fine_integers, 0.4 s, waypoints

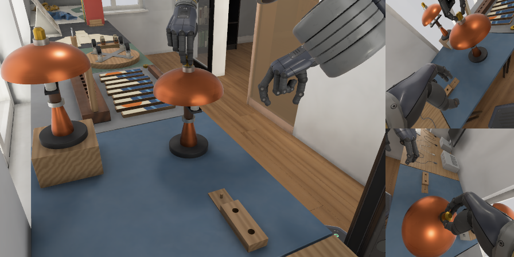R 552 26 1081, 0 -1 -100, -4 100 -1, 18, tips 14 30 124, 24 63 125, 6 61 125, -10 40 62, -21 39 56. L 295 142 1033, 0 0 -100, -98 -20 0, 55, tips 15 -12 124, 24 -82 126, 6 -82 126, -10 -40 66, -22 -39 59. Base. Camera 380 851 1348, 16 -85 -51, -98 -19 0
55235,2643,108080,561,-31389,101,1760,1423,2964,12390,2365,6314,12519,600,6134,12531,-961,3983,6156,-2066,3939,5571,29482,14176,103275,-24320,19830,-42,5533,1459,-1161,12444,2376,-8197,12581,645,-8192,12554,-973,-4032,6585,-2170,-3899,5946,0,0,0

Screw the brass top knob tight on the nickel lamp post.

55156,2556,108090,-11645,-29129,83,259,1666,4474,11896,2264,5413,12219,590,5317,12215,-950,4069,5682,-2106,4045,5242,29471,14175,103294,-24312,19823,-42,5566,1469,-1132,12445,2374,-8215,12582,642,-8207,12556,-973,-4015,6517,-2154,-3898,5956,0,-11,0
